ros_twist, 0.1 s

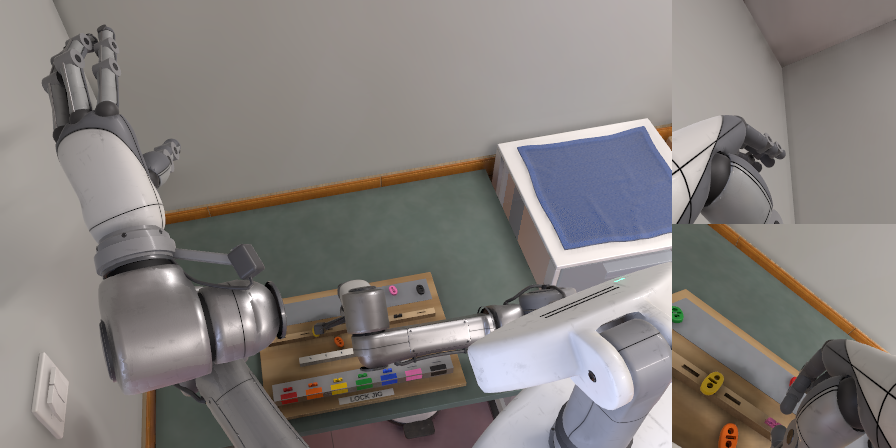R 590 -140 41, 0 0 -100, 85 -53 0, 4, tips 17 36 122, 18 67 124, 7 47 80, -11 43 71. L 504 147 852, 77 -62 -17, -35 -19 -92, 104, tips 9 10 133, 25 -112 135, 6 -113 135, -11 -113 131. Base. Camera -7 313 1235, 52 -39 -76, -66 -75 -8

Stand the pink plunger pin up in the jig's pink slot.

right_twist: {linear: {x: 0.003, y: 0.001, z: -0.023}, angular: {x: 0.00, y: 0.00, z: 0.00}}
right_gripper: {position: 0.004}
right_thumb: {thumb_x: 0.000, thumb_y: 0.000, thumb_z: 0.000}
right_index: {index_x: 0.000, index_y: 0.000, index_z: 0.000}
right_middle: {middle_x: 0.000, middle_y: 0.000, middle_z: 0.000}
right_ring: {ring_x: 0.000, ring_y: 0.000, ring_z: 0.000}
left_twist: {linear: {x: 0.000, y: 0.000, z: 0.000}, angular: {x: 0.00, y: 0.00, z: 0.00}}
left_gripper: {position: 0.104}
left_thumb: {thumb_x: 0.000, thumb_y: 0.000, thumb_z: 0.000}
left_index: {index_x: 0.000, index_y: 0.000, index_z: 0.000}
left_middle: {middle_x: 0.000, middle_y: 0.000, middle_z: 0.000}
left_ring: {ring_x: 0.000, ring_y: 0.000, ring_z: 0.000}
cmd_vel: {linear: {x: 0.000, y: 0.000}, angular: {z: 0.00}}
